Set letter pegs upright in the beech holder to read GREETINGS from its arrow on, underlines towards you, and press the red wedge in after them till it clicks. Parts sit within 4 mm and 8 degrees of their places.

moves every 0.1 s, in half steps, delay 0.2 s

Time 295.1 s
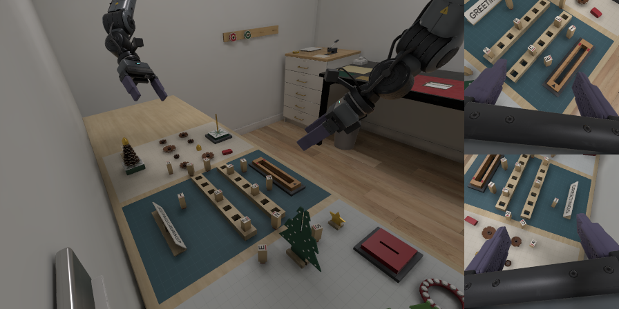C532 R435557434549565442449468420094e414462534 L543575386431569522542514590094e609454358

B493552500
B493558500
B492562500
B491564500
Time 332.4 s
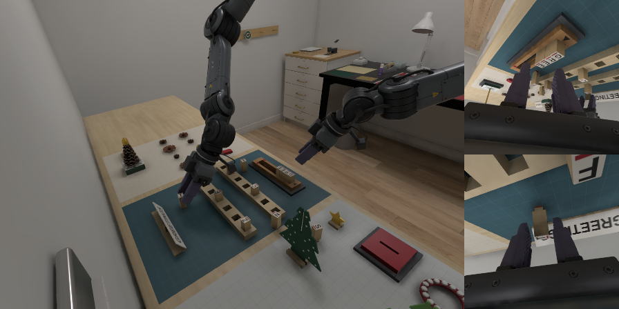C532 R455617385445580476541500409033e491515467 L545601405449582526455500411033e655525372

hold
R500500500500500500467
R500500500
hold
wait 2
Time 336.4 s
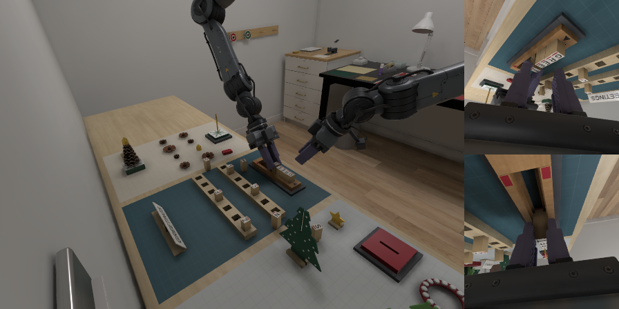C532 R528617416534580450583500556019e480503493 L545601405449582526455500411033e655525372

hold
hold
hold
hold
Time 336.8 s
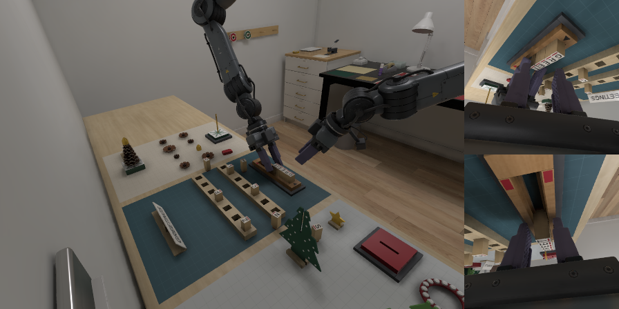C532 R528617416534580450583500556033e480503493 L545601405449582526455500411033e655525372

R502486501
R497470501500502500500
R480448507500514500500
R467436513502522501500e482458550
R476456514502516501500 L499500502e491502469
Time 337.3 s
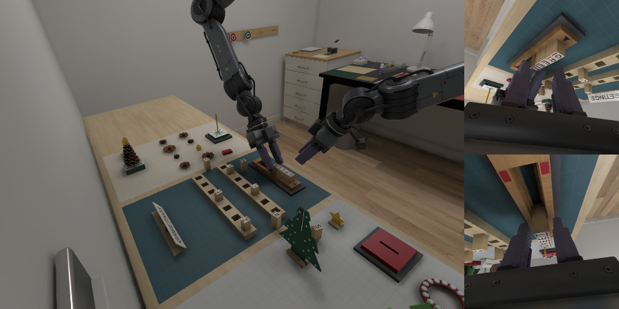C532 R527612416533579449584500554033e478499497 L545601405449582526455500411033e655525372

Le482502436
L500500496e475500425
Le471498427
R499500502 Le467496430
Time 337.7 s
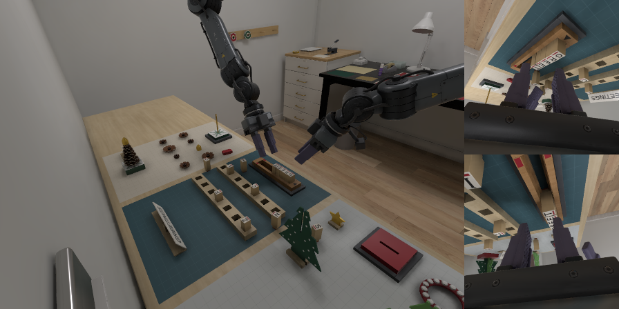C532 R523605417527580446589500546033e477496501 L544601405449582525455500411033e652525361

Le464494435
Le462494438
Le460492442
Le458492445
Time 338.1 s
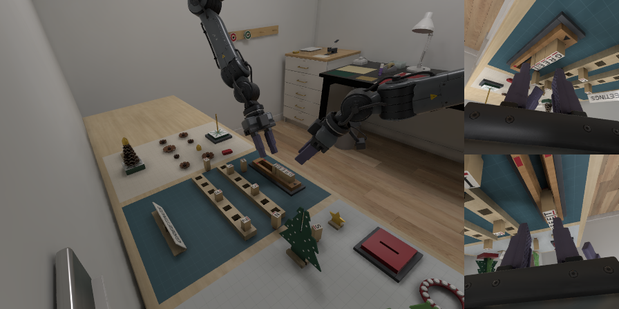C532 R523605418527580446589500546033e477495501 L544601405449582526455500411033e645524346

Le455490450
Le453488454
Le452488455
Le450488459
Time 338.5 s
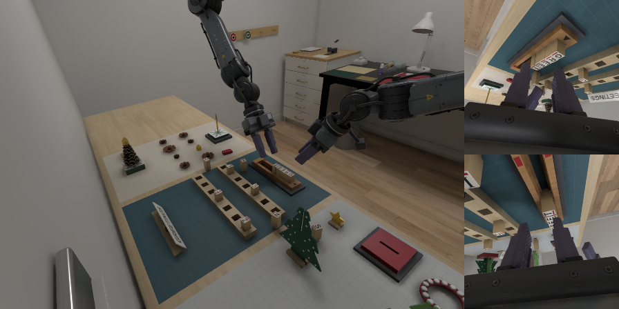C532 R523605418527580446589500546033e477495501 L544601405449582525455500411033e635522335

R492498502500504500500 L497500501500498500500e452490467
R455484517500528500500 L482502508500490500500e462504498
R416474536501554498500 L460506520500480500500e469524533
R396482550503566499500 L431512538500464500500e460548572
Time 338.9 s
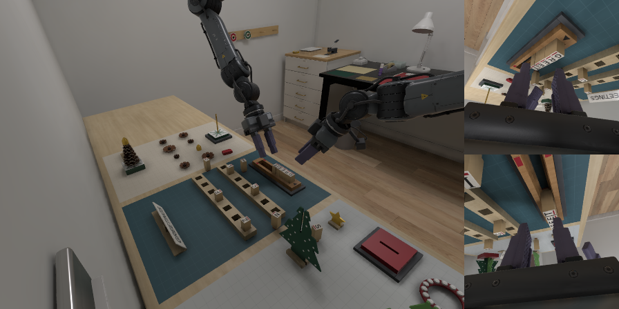C532 R521604418525580445591500542033e477494505 L544601405448582524457499410033e625520329

R391494547502568501500 L406518545500448500500e444560606
R392498545502568501500 L394518549502440501500e426556628
R392500550502570501500 L392516550499440502500
R394500549500570500500 L395518547499440502500
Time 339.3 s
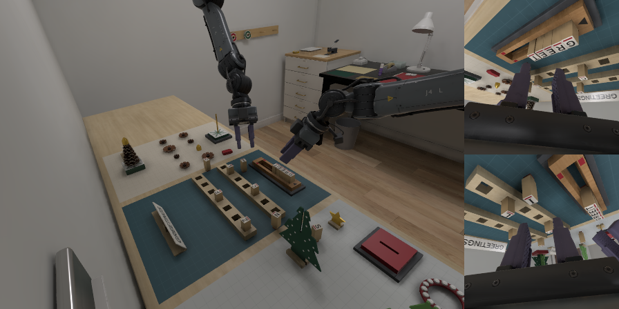C532 R498601428496581441600500494033e481489519 L527604413443582508487500401033e613531350

R395500552500568500500 L403516547499444502500
R395500552502566501500e503494511 L427510538499456502500e413488611
R403500547503562499500 L452506523500470500500e433482567
R430500533501548498500 L476504505498486499500e465490532
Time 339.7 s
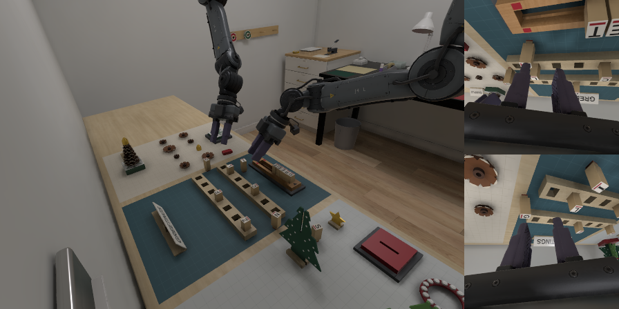C532 R475601439468581452583500444033e483488524 L505608424444581484529501404033e593533379

R456500523500532500500 L494502503e488498512
R481502512 L502500501500500500500e497500501
R494500503500504500500
hold
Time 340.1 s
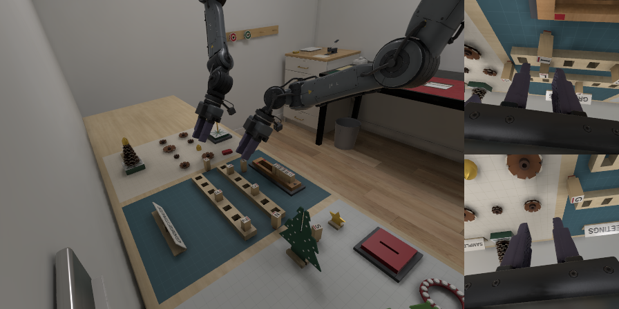C532 R461601446455582465561499421033e483487524 L500609425446581478538500407033e589532384

hold
hold
hold
Le491498492
L499500502e478496475
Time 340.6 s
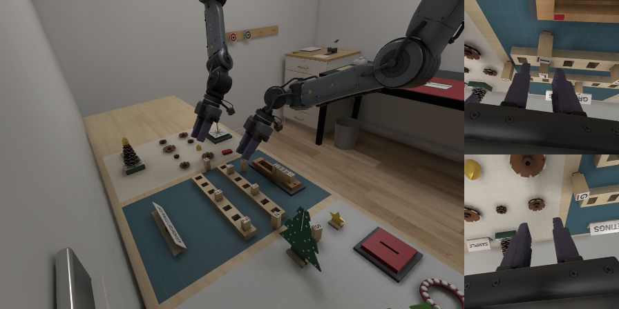C532 R460601447455582465561500420033e483487524 L500609425446581478538500407033e589532383

Le468492465
L500500500e466488464
Le467486466
Le467486469
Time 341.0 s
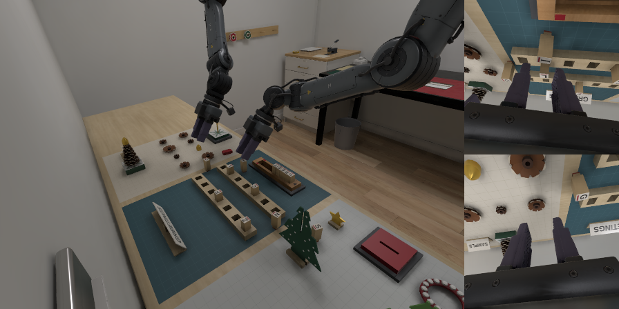C532 R461601446455582465561500421033e483487524 L500608426445581477538500407033e583530377

L498502499e474488478
L497508498e488494493
R500500500 L495518497e499500506
L490528497
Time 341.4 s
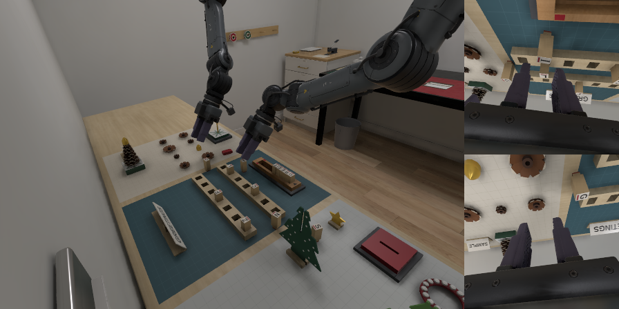C532 R461601446455582465561500421033e483487524 L500609425445581477538500407033e577528372

L486530496
L489524498
L494514499e492498505
Le495498497
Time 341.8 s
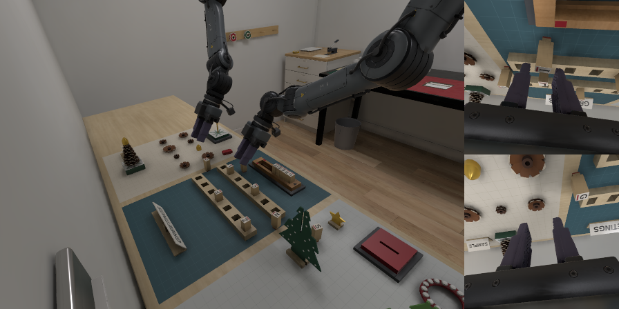C532 R461601446455582465561500421033e483487524 L498615424446581477538500407033e577528377

hold
hold
L500500500500500500467
hold
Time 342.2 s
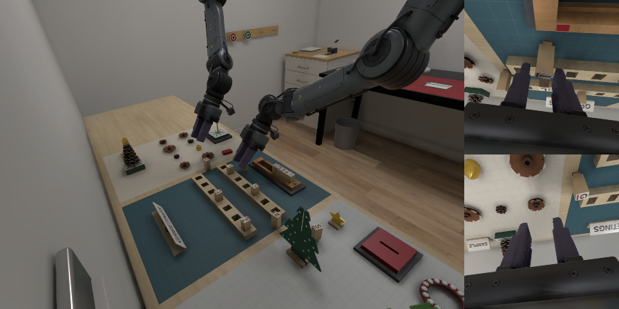C532 R461601446455582465561500421033e483487524 L497616424446581478538500407033e577528376

hold
L500500500
hold
hold
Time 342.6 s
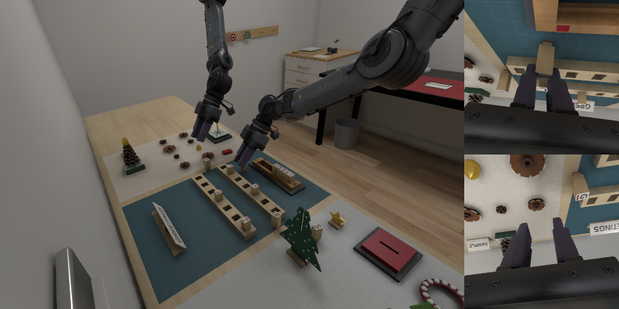C532 R461601446455582465561500421033e483487524 L497616424445581478538500407019e577528376

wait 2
L500484500500502500500
L503468499500506500500
L513460498500524500500
L525460501500544500500
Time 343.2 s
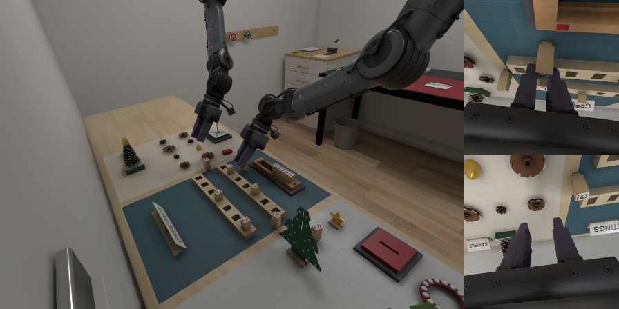C532 R461601447455582465561500421033e483487524 L497613424445581478537500407019e577528373

L536476498500560500500e515488400
L539492500500570500500e515480400
L544500500500576500500e513474408
L547500502500576500500e507470418
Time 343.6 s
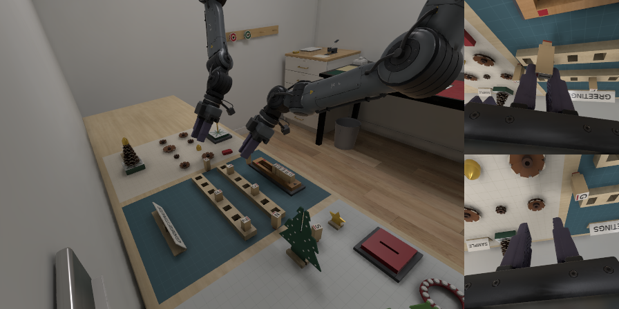C532 R461601446455582465561500421033e483487524 L503607424441581499501499400019e580525352

L550500502501576498500e496464428
L551502500501576498500e486460438
L548502498501572498500e478458450
L546504497501564498500e476464465
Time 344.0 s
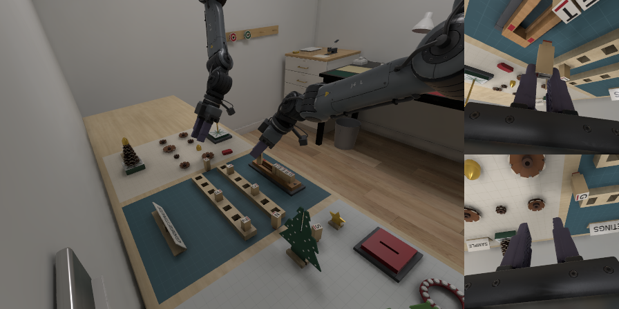C532 R461601446455582465561500421033e483487524 L514607424450581531447499415019e579517336

L534512494501544498500
L521516492500524500500
L510512494500510500500
hold
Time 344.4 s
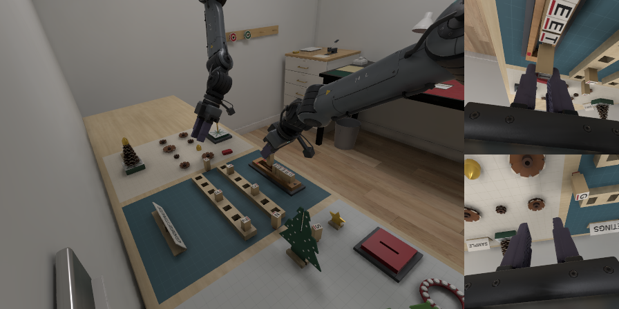C532 R460601446455582465561500421033e483487524 L522608423466581548418500443019e576512331

hold
L500500500
L500502500
L501504498
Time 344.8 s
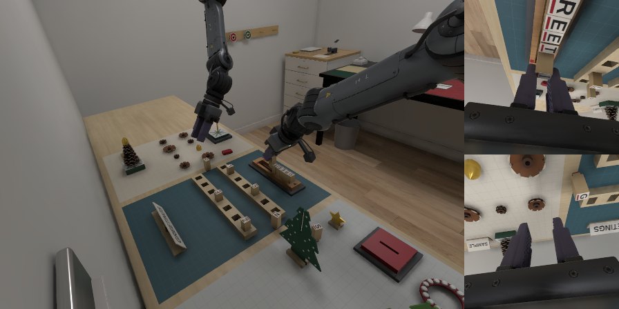C532 R461601446455582465561500421033e483487524 L523609423467581549417500445019e576512331

L501508498
L502514497
L501518498
L501520498
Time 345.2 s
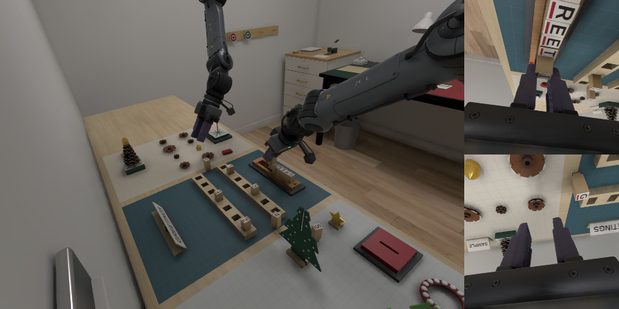C532 R461601446455582465561500421033e483487524 L523611422467581549417500445019e577513332

L503520499
L503516499
L501510498500500500514
L499504497
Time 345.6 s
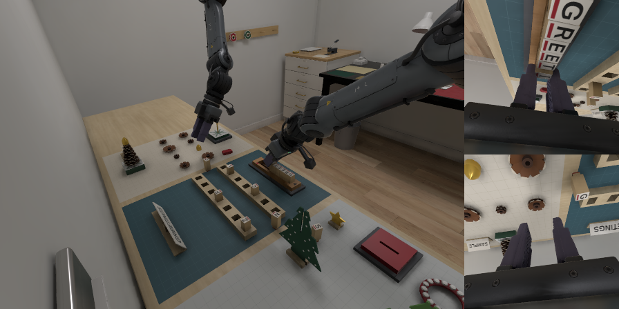C532 R461601446455582465561500421033e483487524 L524615422467581549417500445019e577515334

hold
hold
hold
hold
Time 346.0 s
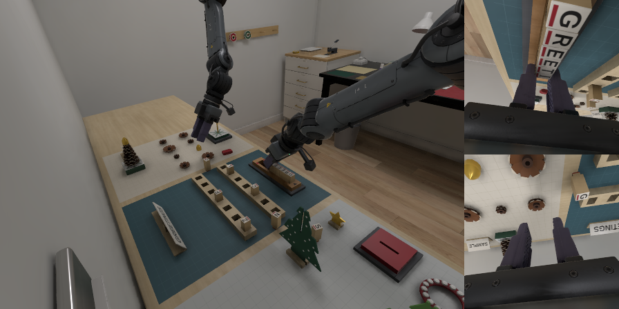C532 R461601446455582465561500421033e483487524 L524616422467581549417500445033e577515334

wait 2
L500486500
L501470498500498500500
L499458490498492499500e502482473
L496454479499482497500e511482469
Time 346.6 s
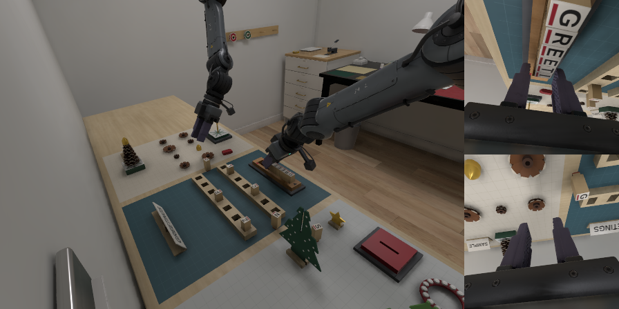C532 R461601447455582465561500421033e483487524 L524613422467581549417500445033e578514332

L491470455501462498500e536494470
L489492436500444500500e555508474
L490504422500434500500e561516483
L487504416500430500500e559516491
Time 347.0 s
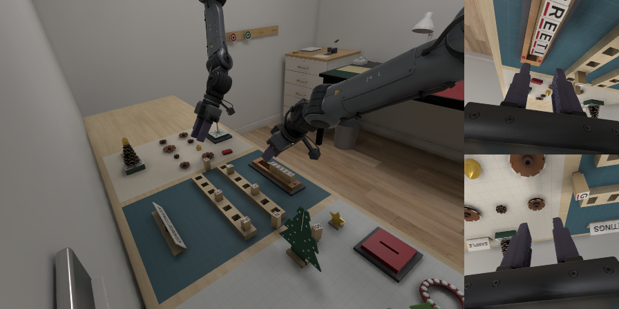C532 R460601446455582465561500421033e483487524 L522606414458581540431500428033e584512326

L489504412498428499500e552516498
L492504412498428499500e544516505
L494506413500430500500e536516510
L494506413500430500500e527518514
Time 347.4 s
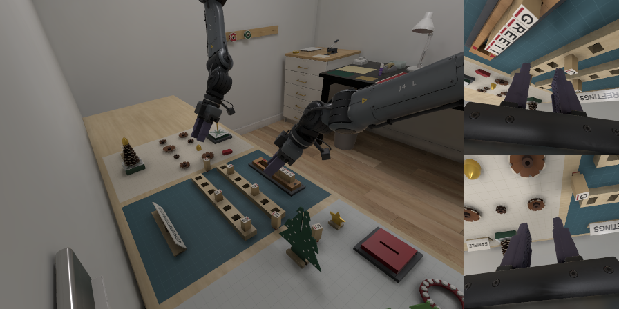C532 R461601446455582465561500421033e483487524 L520607396444582513477500403033e596516325

L495506414498428499500e520520517
L497504415498428499500e516520521
L496504416500430500500e511518525
L497504422500434500500e506516525
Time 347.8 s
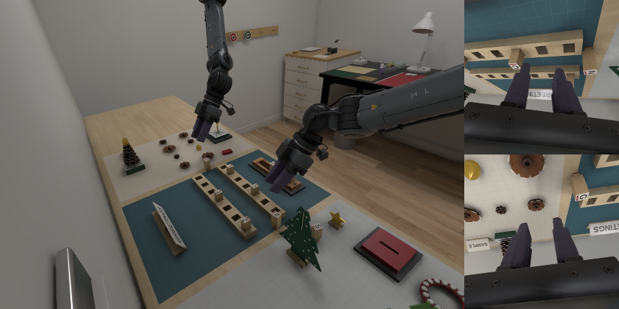C532 R461601446455582465561500421033e483487524 L519608376446582483531500405033e601519328

L500504442500450500500
L501504463498468499500
L500502481498484499500
L499500495500494500500
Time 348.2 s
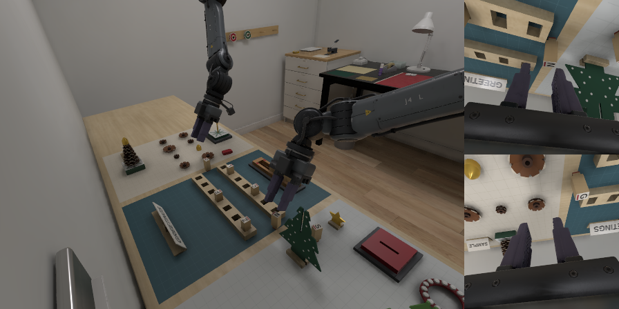C532 R461601446455582465561500421033e483487524 L519609361459583462568500426033e603522332

hold
hold
L498506499500504500500
L496514495
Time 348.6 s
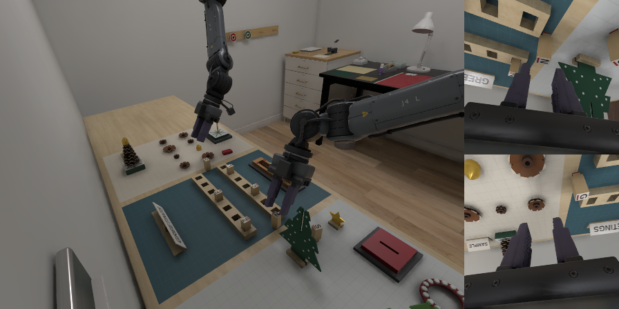C532 R461601446455582465561500421033e483487524 L519609360461583460571500430033e603523333

L493524491500504500500
L489530491
L491526492
L493518496
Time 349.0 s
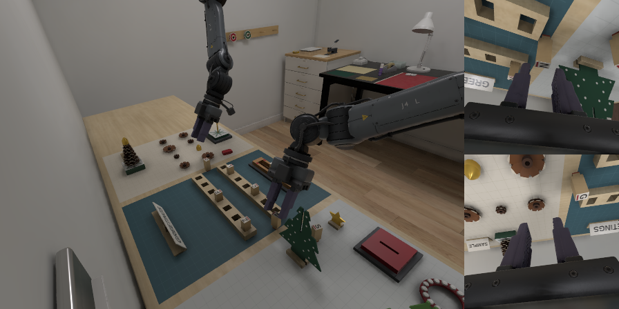C532 R461601446455582465561500421033e483487524 L518613358460583461569500428033e603524334

L497510498
hold
hold
L500500500499500502467
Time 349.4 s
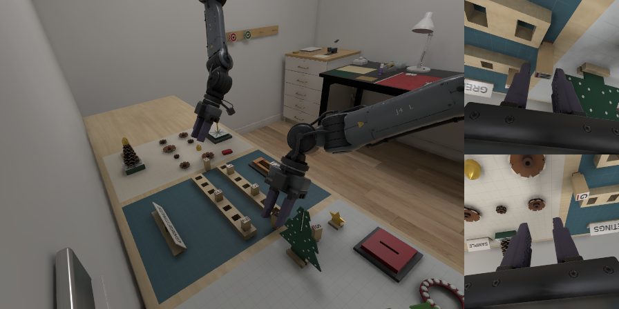C532 R461601446455582465561500421033e483487524 L516616358460583461569500428033e602524336

hold
L500500500500500500500
hold
hold
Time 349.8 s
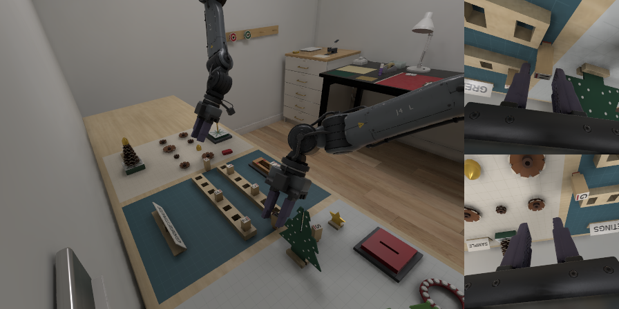C532 R461601446455582465561500421033e483487524 L516616357459582461569500428033e602524336

hold
hold
hold
L500484500
L499466502500502500500
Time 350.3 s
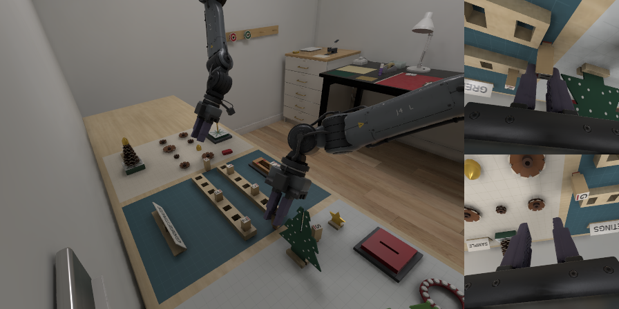C532 R461601446455582465561500421033e483487524 L516616358459582461569500428019e602524336

L498442515500512500500e504480465
L499426537500526500500
L499430560500546500500
L498448585500562500500
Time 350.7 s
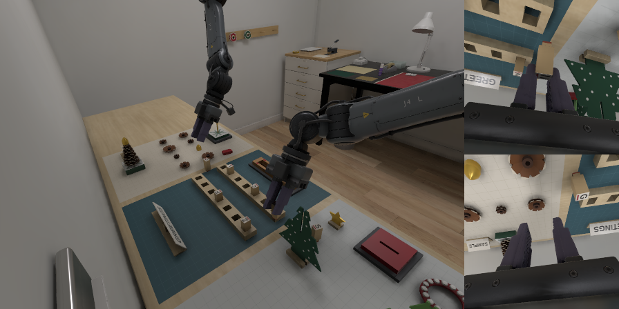C532 R461601446455582465561500421033e483487524 L516604362455582465562500421019e603520329

L500472598500568500500e487482478
L501490600500570500500e482486487
L504500600500572500500e481490493
L504502603501574498500e473492498
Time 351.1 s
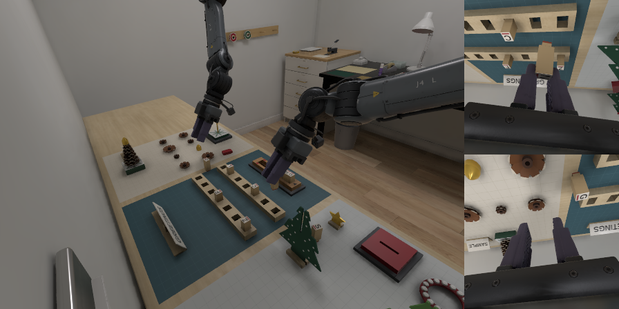C532 R460601446455582465561500421033e483487524 L516597382444582490517500401019e601516324

L506500604501572498500e466494503
L507500602503572499500e456494507
L510502601503572499500e446494512
L509502598500572500500e437494521
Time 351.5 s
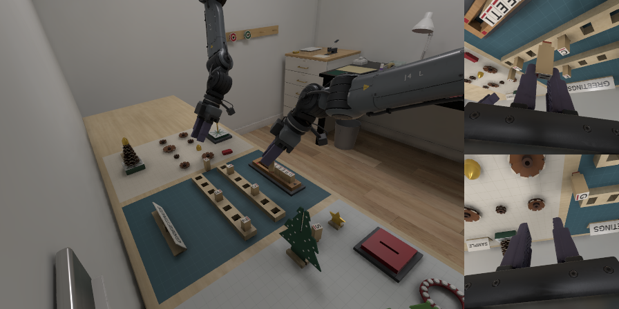C532 R461601446455582465561500421033e483487524 L518597404447582521462500407019e594515324

L509506591500568500500e434494529
L510516578501558498500e438496533
L509536547501538498500
L507554520500520500500
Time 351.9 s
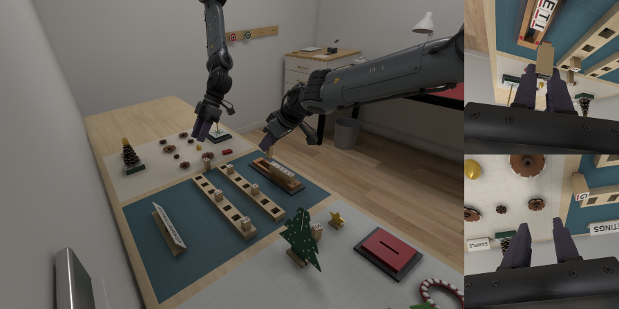C532 R460601446455582465561500420033e483487524 L520599424464582544422500437019e580514330

L506550506500508500500
L503536499
L499518497
hold
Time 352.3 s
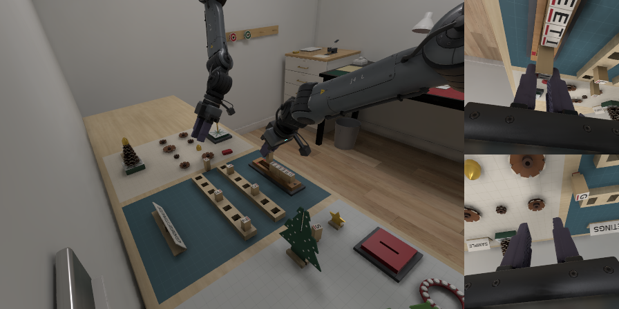C532 R461601446455582465561500421033e483487524 L521609426468582547417500445019e578516335

hold
hold
L501504498
L502508497
L502514497
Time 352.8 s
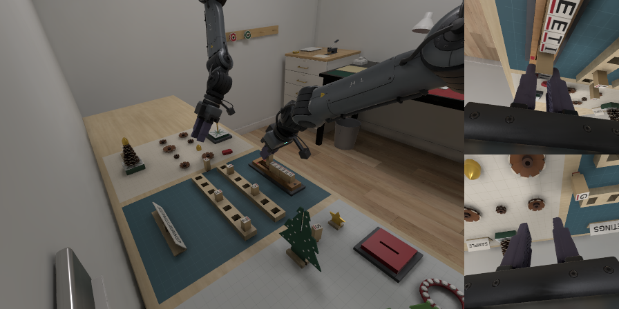C532 R461601446455582465561500421033e483487524 L521610426468582547417500444019e579517336

L502518497497500501500
L501520498
L501520498500500500500
L501516498
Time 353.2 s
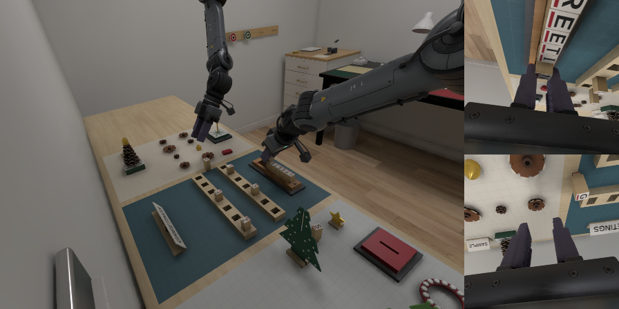C532 R461601446455582465561500421033e483487524 L522614425468583546417499444019e579518337

L501510498500500500514
hold
hold
hold
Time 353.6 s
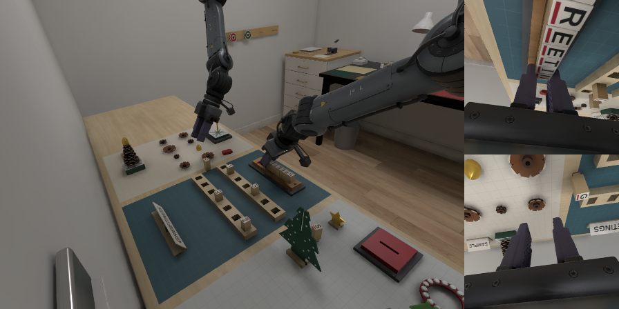C532 R461601446455582465561500421033e483487524 L522616425468583547417499445019e579519338

hold
hold
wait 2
R506506485 L500484500
R514516469 L504466498500496500500e501486479
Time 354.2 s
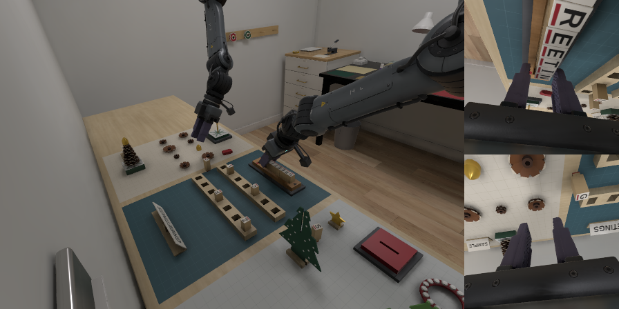C532 R461601446455582465561500421033e483487524 L522616425468583546417499444033e579519338

R524526444503500499500 L515446479500482500500
R532532431 L528434461500466500500
R530530437501500498500 L547448440500446500500
R519520460 L557470427502432501500e603502459
